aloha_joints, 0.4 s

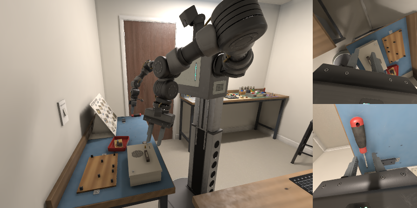R joints 75 100 -123 105 -32 -12 105, 238 -643 61, 19 -6 -98, 28 96 0, 42. L joints 109 30 -122 120 -61 -11 29, 505 219 232, 25 -2 -97, 53 -83 15, 34. Torso joints 886. Base. Camera 762 637 518, -52 -81 -27, -84 54 0
[1.902, 0.529, -2.128, 2.097, -1.067, -0.187, 0.511, 0.31, 1.305, 1.746, -2.138, 1.831, -0.561, -0.202, 1.832, 0.38, 0.886, 0.000, 0.000, 0.000]

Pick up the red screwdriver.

[1.902, 0.529, -2.128, 2.096, -1.067, -0.188, 0.512, 0.31, 1.302, 1.746, -2.143, 1.817, -0.550, -0.202, 1.868, 0.38, 0.886, 0.000, 0.000, 0.000]
